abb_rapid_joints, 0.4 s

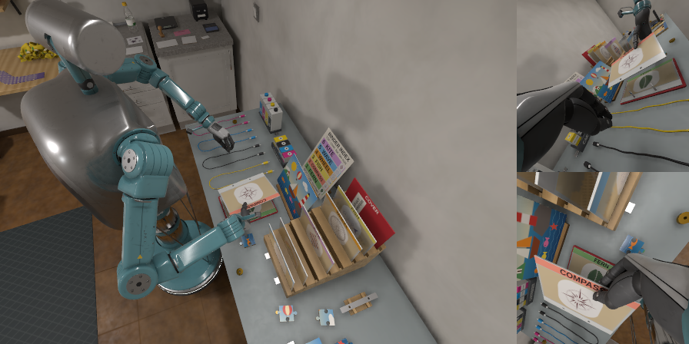R joints -44 22 27 125 63 -61 114, 262 -323 128, 67 69 -27, -8 -30 -95, 0, tips 15 39 124, 20 50 125, 3 51 124. L joints 66 29 -107 94 46 -5 18, 402 -34 122, 11 -36 -93, -27 89 -37, 0, tips 15 -41 124, 21 -51 125, 4 -49 125. Torso joints 475. Base. Camera -35 -711 1020, 41 43 -80, 74 -67 1
T_ROB_R: MoveAbsJ [-43.5,22.3,26.7,125.3,63.1,-61.4,114.0], vmax, fine, tool0;
T_ROB_R: g_MoveTo 0.0;
T_ROB_R: Set_thumb [15.0,38.7,123.7];
T_ROB_R: Set_index [20.3,50.4,125.0];
T_ROB_R: Set_middle [3.1,50.6,124.3];
T_ROB_L: MoveAbsJ [66.5,28.7,-107.5,93.6,46.5,-5.0,17.7], vmax, fine, tool0;
T_ROB_L: g_MoveTo 0.0;
T_ROB_L: Set_thumb [14.7,-41.0,123.7];
T_ROB_L: Set_index [20.9,-50.9,125.2];
T_ROB_L: Set_middle [4.0,-49.2,125.1];
Set_torso [474.7];
Set_base [0.0,0.0,0.0];

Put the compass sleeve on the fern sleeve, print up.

T_ROB_R: MoveAbsJ [-42.0,19.5,23.1,120.7,62.2,-59.0,112.9], vmax, fine, tool0;
T_ROB_R: Set_thumb [18.0,68.6,108.8];
T_ROB_R: Set_index [19.2,30.7,115.1];
T_ROB_R: Set_middle [5.1,43.6,120.3];
T_ROB_L: Set_thumb [15.6,-43.6,123.2];
T_ROB_L: Set_index [21.0,-48.3,124.4];
T_ROB_L: Set_middle [4.1,-49.0,125.5];
Set_base [0.0,-0.1,0.0];
